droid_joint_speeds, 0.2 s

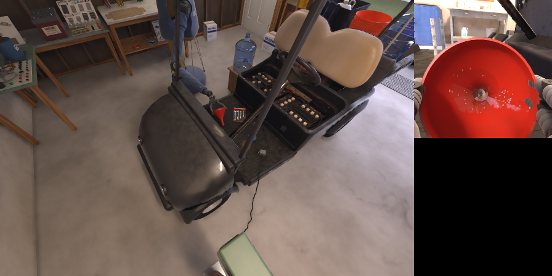R joints -10 43 -12 70 50 -25 145, 583 -959 428, 52 -85 -13, -85 -52 0, 144, tips 0 -92 176, 15 75 179, -15 73 180. Torso joints 516. Base. Camera 683 -2354 1822, -10 58 -81, 99 16 0

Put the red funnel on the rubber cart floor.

[0.10, -0.09, -0.05, -0.22, -0.01, 0.13, 0.06, 0.15, 0.000, 0.000, 0.000, 0.000, 0.000, 0.000, 0.000, 0.000, 0.000, -0.004, 0.000, 0.000, 0.00]
